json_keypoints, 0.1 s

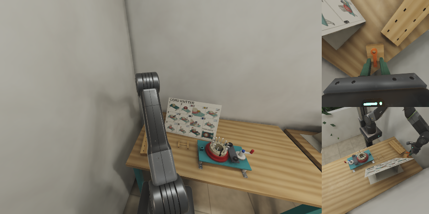R 671 158 936, 0 0 -100, -71 70 0, 24. Base. Camera -80 10 1562, 82 8 -57, 10 -100 0
{"arm": {"points": [671.4, 158.2, 1055.7, 687.0, 142.1, 935.8, 655.7, 173.2, 935.7]}, "base": [0.0, 0.0, 0.000]}

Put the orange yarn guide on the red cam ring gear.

{"arm": {"points": [671.5, 157.7, 1055.6, 678.6, 150.2, 935.6, 664.3, 164.4, 935.6]}, "base": [0.0, 0.1, 0.000]}
